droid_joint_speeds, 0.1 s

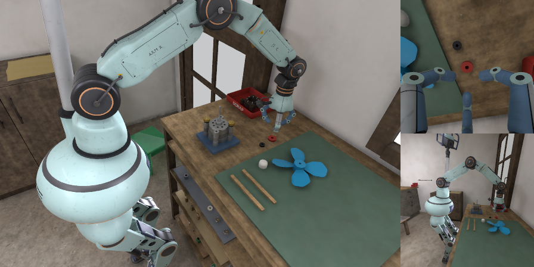R joints 13 47 77 2 50 -59, 570 -141 71, -1 0 -100, 72 69 -1, 45, tips 0 -30 133, 27 16 134, -26 15 132. Torso joints 282. Base. Camera -101 -642 666, 42 65 -63, 85 -53 1

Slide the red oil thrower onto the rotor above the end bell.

[0.00, 0.18, 0.00, 0.01, -0.18, -0.01, 0.70, 0.000, -0.010, 0.004, 0.000, 0.000, 0.000, 0.000, 0.000, 0.000, 0.000, 0.000, 0.000, 0.00]
